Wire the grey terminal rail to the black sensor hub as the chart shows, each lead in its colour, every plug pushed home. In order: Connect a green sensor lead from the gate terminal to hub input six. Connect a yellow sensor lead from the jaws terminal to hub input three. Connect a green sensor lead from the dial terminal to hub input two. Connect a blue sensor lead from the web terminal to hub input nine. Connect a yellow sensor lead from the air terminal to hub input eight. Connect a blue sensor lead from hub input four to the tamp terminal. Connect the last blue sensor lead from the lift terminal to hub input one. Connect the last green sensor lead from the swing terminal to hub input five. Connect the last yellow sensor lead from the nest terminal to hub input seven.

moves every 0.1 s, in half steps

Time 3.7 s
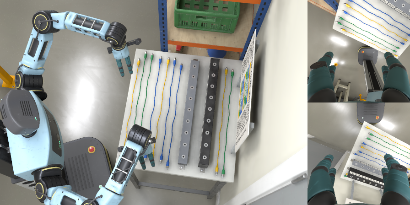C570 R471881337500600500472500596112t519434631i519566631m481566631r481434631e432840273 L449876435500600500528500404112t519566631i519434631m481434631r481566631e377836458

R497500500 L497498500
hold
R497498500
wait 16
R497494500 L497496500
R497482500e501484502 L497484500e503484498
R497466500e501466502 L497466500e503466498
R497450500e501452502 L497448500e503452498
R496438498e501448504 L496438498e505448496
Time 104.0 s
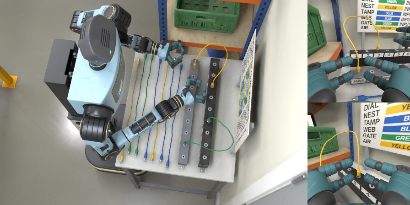C570 R538913419584505554555498416020t519482609i519518609m481518609r481482609e428915348 L518926461596506472472499404020t519518609i519482609m481481609r481518609e398890489

R499450498e500452500 L497452500e500452500
R499452498e500452500 L497452500e500452500
R499452498e500452500 L499452498e500452500
R499452498e500452500 L499452498e500452500
R499452498e500452500 L499452498e502454499
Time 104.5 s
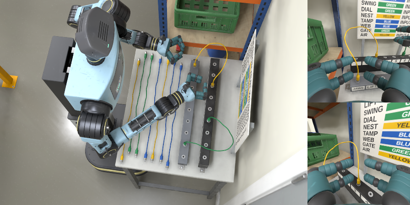C570 R538902418584505554555498416020t519482609i519518609m481518609r481482609e428904348 L518915461596506472472499404020t519518609i519482609m481481609r481518609e398879489

R499460498e500452500 L499460498e503456498
R500474500e500460500 L500472500e505466496
hold
R499496498
R499498498 L499500498
hold
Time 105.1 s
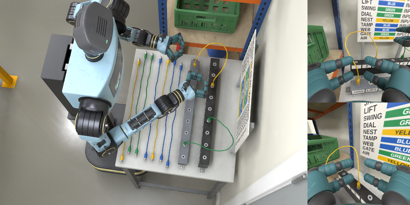C570 R538897419584505554555498416020t519482609i519518609m481518609r481482609e428897348 L518911461596506472472499404020t519518609i519482609m481481609r481518609e398873489

hold
R486494491 L484494502
R471488481498500501500 L470490507500500497500
R456472470494502505500 L457484512500498493500
R448460466488504511500 L453478510502494489500
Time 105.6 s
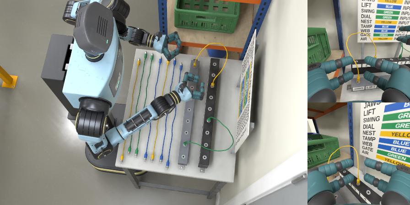C570 R533894415584508554554497416020t519482609i519518609m481518609r481482609e423896346 L513909463596504473473499404020t519518609i519482609m481481609r481518609e395869489

R451466467481506519500 L462482503506494491500
R459482468477506526500 L479492495512494496500
R468502469474506532500 L496502488516496501500
R472516471473504534500 L505508484519496506500
R474526474473504537500 L509512481519496509500
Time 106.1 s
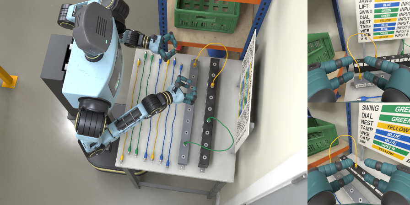C570 R524894408581536546552493415020t519482609i519518609m481518609r481482609e416896347 L509908462597506478477510403020t519518609i519482609m481481609r481518609e391866483

R474530474473504537500 L509514479520496510500
R474532474473504537500 L509514479521496512500
R474534474473502537500 L509516479522496514500
R472538471473502537500 L507518480523496518500
R469540468473500537500 L507520480524496522500
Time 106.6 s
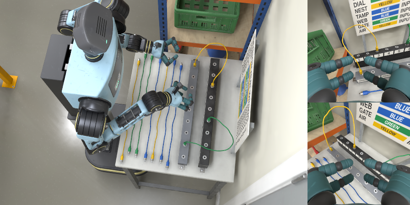C570 R518902402567566534552490415020t519482609i519518609m481518609r481482609e418896350 L512913457597519483479524405020t519518609i519482609m481481609r481518609e390868476

R466542463474496539500 L506522481524498527500
R462542458477494536500 L503526483525498531500
R461540457480490534500 L498526487526500536500
R461538457485488531500e508500474 L495524489527500537500
R461534457489484525500 L491524491525500538500
